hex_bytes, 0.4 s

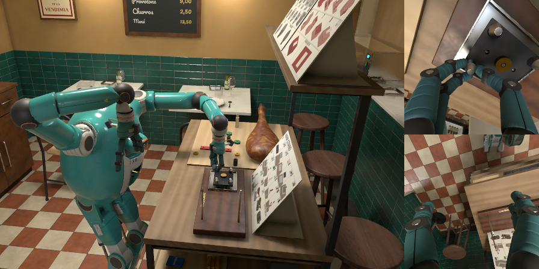R -252 573 1030, 0 100 0, 31 0 95, 126, tips 0 -75 146, 12 74 147, -12 74 147. L 80 805 1358, -3 100 2, 41 3 -91, 6, tips 0 14 145, 12 -15 146, -12 -4 146. Base. Camera 1767, 1 42 91, 100 -1 0

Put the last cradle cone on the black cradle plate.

80080080080080080000080080080080080080080080080080280B893800800800FFF800800800800800800800800800800800800
